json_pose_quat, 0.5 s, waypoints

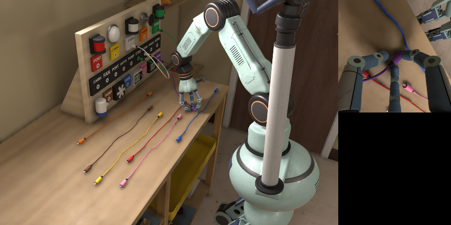R 347 -221 19, -33 6 -94, -31 94 16, 28, tips 0 -22 147, 20 11 147, -18 11 146. Base. Camera -104 1043 877, 34 -76 -56, -90 -44 4
{"arm": {"position": [0.347, -0.221, 0.019], "rotation": [0.159, 0.169, -0.971, -0.057], "gripper": 0.028, "thumb": [0.000, -0.022, 0.147], "index": [0.020, 0.011, 0.147], "middle": [-0.018, 0.011, 0.146]}, "base": [0.000, 0.000, 0.000]}

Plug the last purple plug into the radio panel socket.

{"arm": {"position": [0.341, -0.219, 0.014], "rotation": [0.158, 0.169, -0.971, -0.057], "gripper": 0.025, "thumb": [0.000, -0.020, 0.146], "index": [0.017, 0.010, 0.147], "middle": [-0.017, 0.010, 0.146]}}
